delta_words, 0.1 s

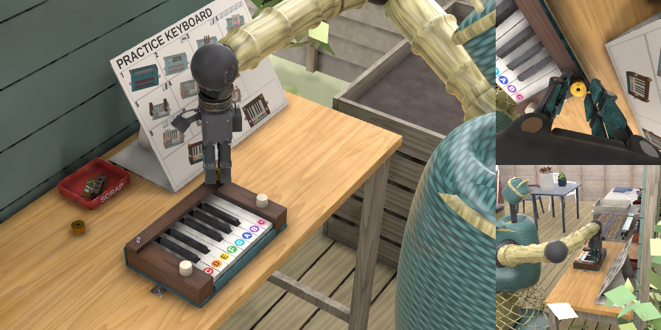R -61 963 1248, 0 100 0, -12 0 99, 34. Camera 1049, 0 61 79, 100 0 0

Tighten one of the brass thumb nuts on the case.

R right 0 ccw 3 close 34
